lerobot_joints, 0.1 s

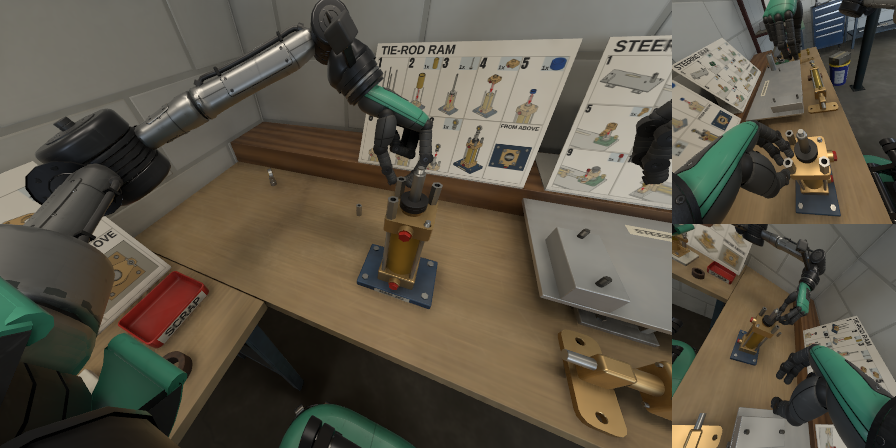R joints 110 66 -69 108 119 -83 -21, 442 -183 1121, 1 0 -100, 34 94 1, 26, tips 14 26 124, 24 67 125, 6 67 125, -10 40 66, -21 39 59. L joints 100 48 -74 96 120 -76 -13, 472 77 1044, -32 -13 -94, -37 93 0, 9, tips 8 -36 122, 25 -60 125, 3 -60 125, -10 -40 58, -22 -40 53. Torso joints 205. Base. Head 24 36. Camera 155 36 1255, 63 33 -71, 40 -91 -7
{"right_j1.pos": 110.4, "right_j2.pos": 65.7, "right_j3.pos": -68.8, "right_j4.pos": 107.9, "right_j5.pos": 118.6, "right_j6.pos": -82.7, "right_j7.pos": -21.5, "right_grip.pos": 27, "right_thumb_x.pos": 14.5, "right_thumb_y.pos": 26.5, "right_thumb_z.pos": 124.0, "right_index_x.pos": 23.7, "right_index_y.pos": 67.1, "right_index_z.pos": 125.2, "right_middle_x.pos": 6.2, "right_middle_y.pos": 67.5, "right_middle_z.pos": 124.9, "right_ring_x.pos": -9.9, "right_ring_y.pos": 40.2, "right_ring_z.pos": 65.9, "right_little_x.pos": -21.1, "right_little_y.pos": 38.7, "right_little_z.pos": 59.3, "left_j1.pos": 100.0, "left_j2.pos": 48.0, "left_j3.pos": -73.5, "left_j4.pos": 95.9, "left_j5.pos": 120.4, "left_j6.pos": -76.0, "left_j7.pos": -12.5, "left_grip.pos": 10, "left_thumb_x.pos": 7.7, "left_thumb_y.pos": -35.7, "left_thumb_z.pos": 122.4, "left_index_x.pos": 25.1, "left_index_y.pos": -60.4, "left_index_z.pos": 124.8, "left_middle_x.pos": 3.4, "left_middle_y.pos": -59.8, "left_middle_z.pos": 125.2, "left_ring_x.pos": -9.7, "left_ring_y.pos": -40.3, "left_ring_z.pos": 58.2, "left_little_x.pos": -21.8, "left_little_y.pos": -40.1, "left_little_z.pos": 53.0, "t1.pos": 205.3, "forward.pos": 0.0, "left.pos": 0.0, "turn_left.pos": 0.0, "pan.pos": 24.1, "tilt.pos": 36.1}

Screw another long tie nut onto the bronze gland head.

{"right_j1.pos": 110.3, "right_j2.pos": 65.8, "right_j3.pos": -68.9, "right_j4.pos": 107.9, "right_j5.pos": 118.6, "right_j6.pos": -82.6, "right_j7.pos": -21.6, "right_grip.pos": 27, "right_thumb_x.pos": 14.6, "right_thumb_y.pos": 26.4, "right_thumb_z.pos": 124.0, "right_index_x.pos": 23.6, "right_index_y.pos": 67.1, "right_index_z.pos": 125.2, "right_middle_x.pos": 6.2, "right_middle_y.pos": 67.5, "right_middle_z.pos": 124.9, "right_ring_x.pos": -10.3, "right_ring_y.pos": 39.5, "right_ring_z.pos": 65.4, "right_little_x.pos": -20.7, "right_little_y.pos": 38.6, "right_little_z.pos": 59.2, "left_j1.pos": 104.1, "left_j2.pos": 58.2, "left_j3.pos": -77.8, "left_j4.pos": 112.7, "left_j5.pos": 104.7, "left_j6.pos": -62.2, "left_j7.pos": 22.0, "left_grip.pos": 13, "left_thumb_x.pos": 9.0, "left_thumb_y.pos": -34.2, "left_thumb_z.pos": 122.5, "left_index_x.pos": 25.0, "left_index_y.pos": -62.0, "left_index_z.pos": 124.7, "left_middle_x.pos": 3.0, "left_middle_y.pos": -61.0, "left_middle_z.pos": 125.1, "left_ring_x.pos": -9.8, "left_ring_y.pos": -40.9, "left_ring_z.pos": 58.2, "left_little_x.pos": -20.8, "left_little_y.pos": -40.1, "left_little_z.pos": 52.7, "t1.pos": 206.0, "forward.pos": 0.0, "left.pos": 0.1, "turn_left.pos": 0.0, "pan.pos": 24.1, "tilt.pos": 36.0}
